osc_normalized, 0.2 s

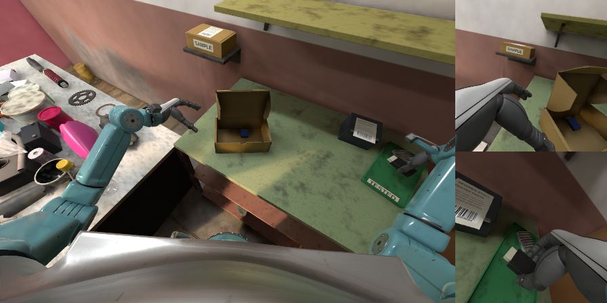R 425 -598 869, 0 0 -100, 52 -86 0, 35, tips 15 18 124, 21 67 126, 4 68 125. L 547 152 931, 10 -78 -62, -99 -11 -2, 96, tips 15 12 123, 21 -101 126, 4 -106 125. Base. Head 4 57. Camera 142 5 1339, 54 4 -84, 7 -100 0

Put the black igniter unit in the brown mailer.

[0.000, 0.041, 0.005, 0.000, 0.000, 0.014, 0.58, 0.000, 0.000, 0.000, 0.000, 0.000, 0.000, 0.000, 0.000, 0.000, 0.000, 0.000, 0.000, 0.000, 0.000, 0.000, -1.00, 0.000, 0.000, 0.000, 0.000, 0.000, 0.000, 0.000, 0.000, 0.000, 0.000, 0.000, 0.000, 0.000, 0.000]
